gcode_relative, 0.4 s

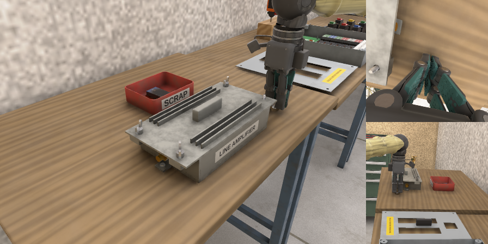R 589 -397 30, 0 0 -100, -20 -98 0, 3. Camera 466 253 352, 44 -73 -52, -86 -51 -1

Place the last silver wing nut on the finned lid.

G91 G1 X-0.6 Y3.6 Z22.0 A0.1 B0.0 C8.5 S0.0
